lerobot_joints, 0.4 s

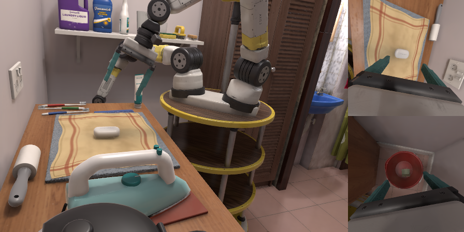R joints 103 78 20 77 -43 11 141, 113 -737 517, 15 -17 -98, -38 -92 10, 110. L joints -23 27 20 105 -31 34 -78, 559 -189 1045, 34 -24 -91, 58 -70 41, 104. Camera 1251 290 1250, -87 -36 -34, -41 91 10
{"right_j1.pos": 103.4, "right_j2.pos": 77.8, "right_j3.pos": 20.3, "right_j4.pos": 77.5, "right_j5.pos": -43.2, "right_j6.pos": 11.2, "right_j7.pos": 140.8, "right_grip.pos": 100, "left_j1.pos": -22.6, "left_j2.pos": 26.6, "left_j3.pos": 20.0, "left_j4.pos": 105.1, "left_j5.pos": -31.4, "left_j6.pos": 33.9, "left_j7.pos": -77.7, "left_grip.pos": 94}

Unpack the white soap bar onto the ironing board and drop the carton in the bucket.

{"done": true}
